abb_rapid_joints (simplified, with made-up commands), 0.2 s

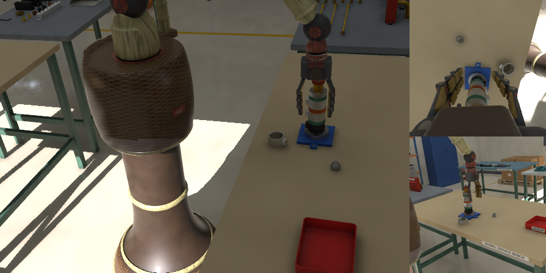R joints -21 33 33 79 -1 35 81, 618 221 157, 1 0 -100, -87 -50 -1, 78. Torso joints 422. Base. Camera 1309 -980 978, -59 59 -55, 74 66 -9
MoveAbsJ [-20.7,32.5,32.5,78.9,-0.7,35.1,81.3], v10, fine, tool0;
g_MoveTo 78.2;
Set_torso [421.6];
Set_base [0.0,0.0,0.0];

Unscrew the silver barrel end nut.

MoveAbsJ [-23.5,27.9,31.8,81.7,0.1,37.8,104.4], v300, fine, tool0;
Set_base [0.1,0.0,0.0];
